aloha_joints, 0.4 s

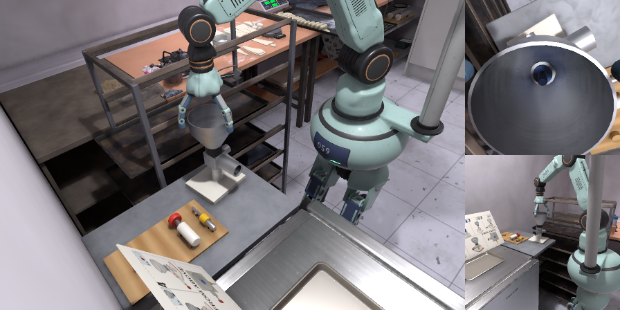R joints 18 19 96 1 61 -58, 468 -149 250, -1 0 -100, 77 64 -1, 136, tips 0 -76 147, 66 38 147, -66 38 147. Torso joints 311. Base. Camera 850 489 743, -44 -62 -65, -78 62 -6
[0.309, 0.326, 1.676, 0.023, 1.061, -1.013, 0.96, 0.000, -0.076, 0.147, 0.066, 0.038, 0.147, -0.066, 0.038, 0.147, 0.311, 0.000, 0.000, 0.000]

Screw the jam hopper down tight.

[0.310, 0.323, 1.681, 0.024, 1.056, -1.917, 0.96, 0.000, -0.076, 0.147, 0.066, 0.038, 0.147, -0.066, 0.038, 0.147, 0.311, 0.000, 0.000, 0.000]
